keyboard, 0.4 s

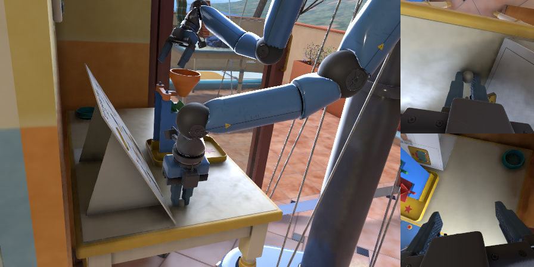R -84 236 1219, -39 81 -44, -75 0 66, 94. L -6 456 672, -7 98 20, -94 0 -35, 17. Base. Camera 471, 4 39 92, 100 -9 0

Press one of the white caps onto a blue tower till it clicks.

L> a3 r17 w2 j1 x9
